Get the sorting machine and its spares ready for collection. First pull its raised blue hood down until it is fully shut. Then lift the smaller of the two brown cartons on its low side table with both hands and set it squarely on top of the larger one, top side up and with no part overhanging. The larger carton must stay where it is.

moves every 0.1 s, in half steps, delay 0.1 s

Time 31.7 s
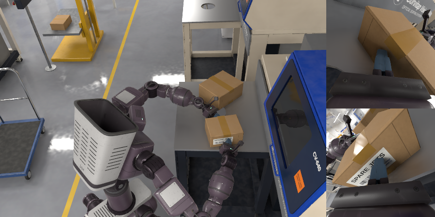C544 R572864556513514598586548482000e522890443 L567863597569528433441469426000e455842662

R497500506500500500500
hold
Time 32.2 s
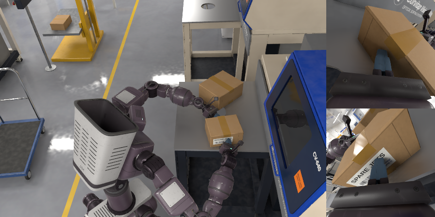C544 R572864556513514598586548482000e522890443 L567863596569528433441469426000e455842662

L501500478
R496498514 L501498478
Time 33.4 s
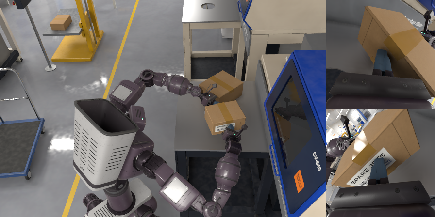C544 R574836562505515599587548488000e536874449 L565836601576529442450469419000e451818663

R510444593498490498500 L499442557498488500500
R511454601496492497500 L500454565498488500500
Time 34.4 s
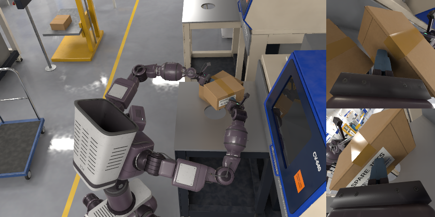C544 R582825606493521598589546496000e556861491 L565824642587528460469469410000e438813671

R496494542 L504494511
R493496531 L504494501
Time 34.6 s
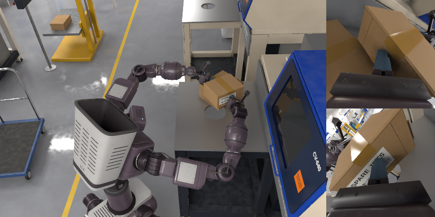C544 R583824611492521597589546497000e557860498 L565824646588529462471469409000e437813671

L505496491498502498500
hold
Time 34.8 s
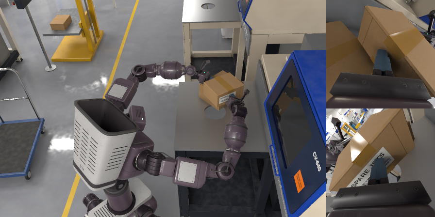C544 R583825612493522597589546497000e557860499 L565824647588529462471469409000e437813672

R490496511
hold
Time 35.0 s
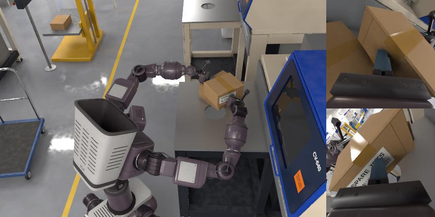C544 R583825612493522597589546497000e557860499 L565824648588528462471469409000e437814672

hold
hold
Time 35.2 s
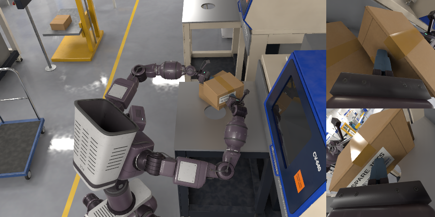C544 R583825612493521597589546497000e557860499 L565824647588528462471469409000e437814672

R490498523500498500500 L506496489500502500500
R491496535 L507496497500500500500
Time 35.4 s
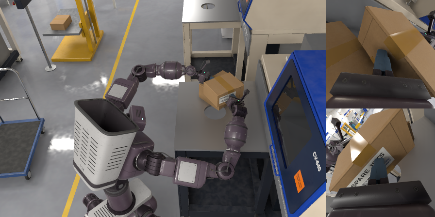C544 R583825612493522597589546497000e557860499 L565824648588528462471469409000e437814672

R492494553500496498500 L506494513498498498500e505500497
R496498568500494498500 L508496528498498498500
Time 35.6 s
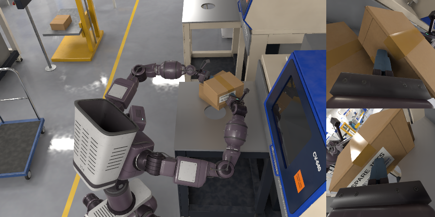C544 R583825615493522597589545496000e557859501 L565824650589529464473469409000e437813672

R500498589500494498500 L509496548498496498500
R502498604500494498500 L509498562498494500500
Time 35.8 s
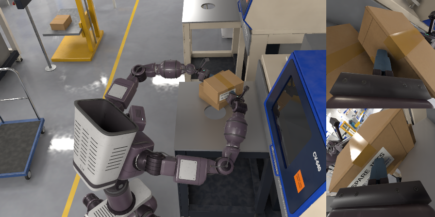C544 R584825621491523597589545498000e558859506 L566824655590528466475469408000e436814672

R499496611498492498500 L507498570498492500500
R497496613 L507498572500492498500
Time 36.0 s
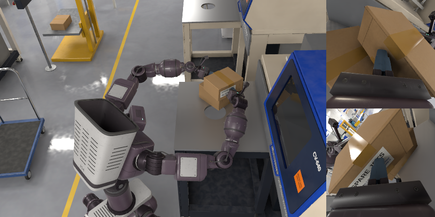C544 R586825630490524597590544499000e557857515 L566824664591528469478469408000e436816673

R497498611500494498500 L507502570500492498500
R499506609500492498500 L510506568500492498500
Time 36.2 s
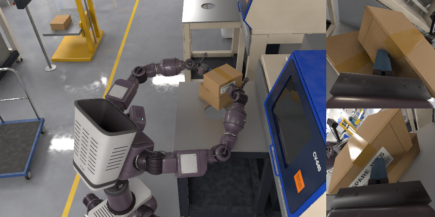C544 R587825640488524596590544500000e556855526 L566825673592528473482469407000e437818673

R497510597500492498500 L510512556500492498500
R494514580500494498500 L510516540500494498500
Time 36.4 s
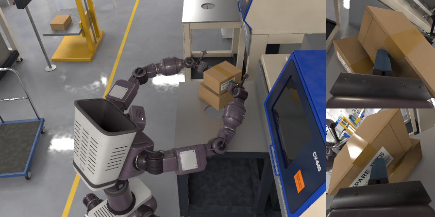C544 R589827652486525596590543502000e551850541 L566826684593528477486470406000e438821673

R489518555500496498500 L508520515500498498500
R489524535 L509524497498500498500
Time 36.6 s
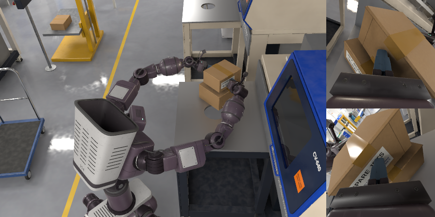C544 R589829656485526595591542503000e550849545 L566828687594528479488470405000e439822673

R487526520 L510526485
R487520516 L511522481
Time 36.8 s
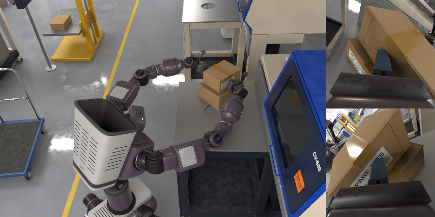C544 R590832657485526595591542503000e548849547 L566831688594528480489470405000e439824673

R486510514 L509512479
R482504513 L507508479
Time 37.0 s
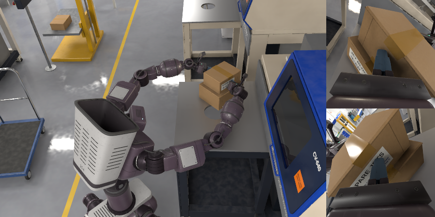C544 R590834658485526595591542502000e548851547 L566833689594527480489469405000e438826674

R484504514
hold
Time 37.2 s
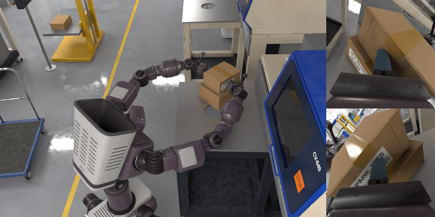C544 R590834657486526596591542502000e548851547 L566833688594527481489469405000e438826674

R485504516500496500500
hold
